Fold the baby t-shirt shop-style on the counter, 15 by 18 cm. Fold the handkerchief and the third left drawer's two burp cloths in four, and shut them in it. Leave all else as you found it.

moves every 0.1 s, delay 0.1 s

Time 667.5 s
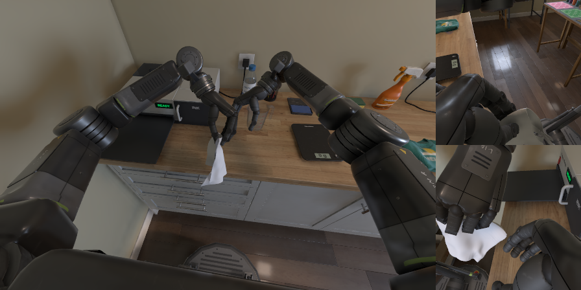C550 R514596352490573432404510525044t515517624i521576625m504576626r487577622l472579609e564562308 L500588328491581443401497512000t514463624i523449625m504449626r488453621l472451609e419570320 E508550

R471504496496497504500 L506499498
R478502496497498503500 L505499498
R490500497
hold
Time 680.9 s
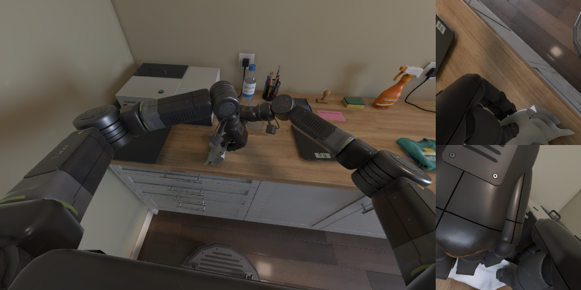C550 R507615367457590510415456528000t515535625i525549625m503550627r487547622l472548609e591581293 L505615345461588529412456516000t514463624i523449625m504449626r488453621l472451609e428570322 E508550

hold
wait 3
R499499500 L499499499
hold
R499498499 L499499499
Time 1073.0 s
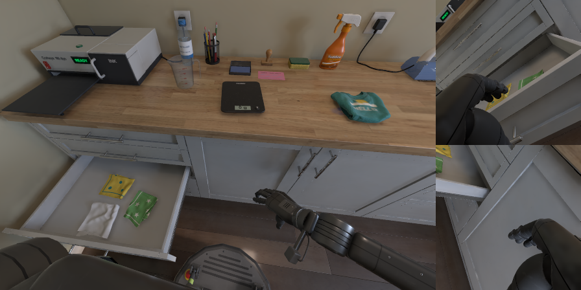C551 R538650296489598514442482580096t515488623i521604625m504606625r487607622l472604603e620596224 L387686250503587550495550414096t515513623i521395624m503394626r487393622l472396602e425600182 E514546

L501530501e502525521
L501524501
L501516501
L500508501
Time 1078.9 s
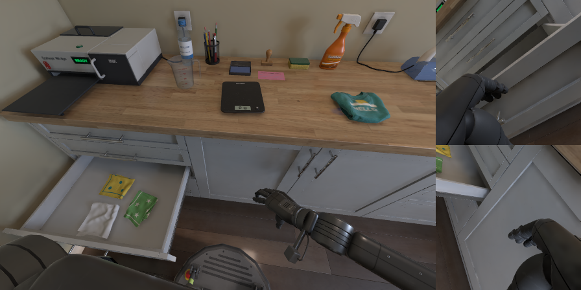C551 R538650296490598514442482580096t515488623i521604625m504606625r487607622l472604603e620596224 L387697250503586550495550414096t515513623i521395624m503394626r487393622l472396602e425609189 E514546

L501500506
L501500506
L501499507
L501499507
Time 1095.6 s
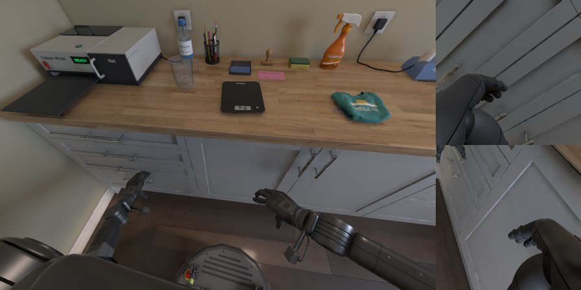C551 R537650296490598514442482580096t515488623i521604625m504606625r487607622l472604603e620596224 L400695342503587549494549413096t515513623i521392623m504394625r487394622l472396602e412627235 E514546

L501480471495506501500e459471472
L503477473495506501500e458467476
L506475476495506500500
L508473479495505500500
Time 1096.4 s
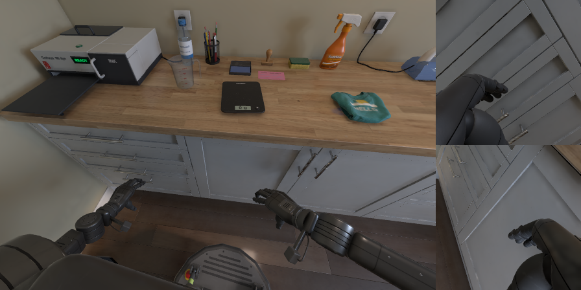C551 R538650296490598514442482580096t515488623i521604625m504606625r487607622l472604603e620596224 L405674322508593536480537409096t515512623i521394624m504394625r487394622l472396602e379595220 E514546

L508479492497503500500
L506484495
L503491498
hold
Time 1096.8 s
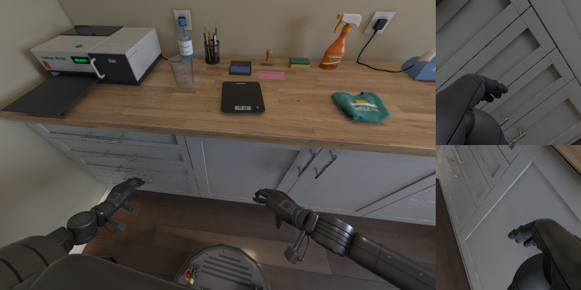C551 R538650296490598514442482580096t515488623i521604625m504606625r487607622l472604603e620596224 L407667319508594533477534409096t515512623i521394624m504394625r487394622l472396602e373586222 E514546

hold
hold
hold
hold
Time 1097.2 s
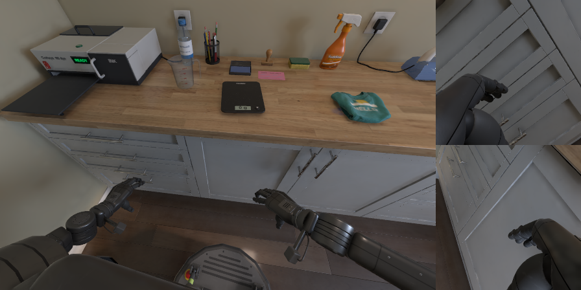C551 R538650296490598514442482580096t515488623i521604625m504606625r487607622l472604603e620596224 L407667319509594533477535409096t515512623i521394624m504394625r487394622l472396602e373586222 E514546

hold
hold
hold
hold
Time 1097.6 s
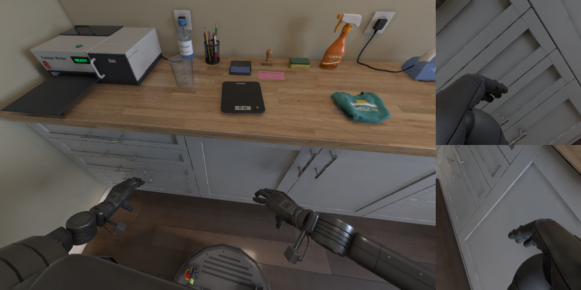C551 R538650296490598514442482580096t515488623i521604625m504606625r487607622l472604603e620596224 L407667319509594533477535409096t515512623i521394624m504394625r487394622l472396602e373586222 E514546

hold
hold
hold
hold
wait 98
done
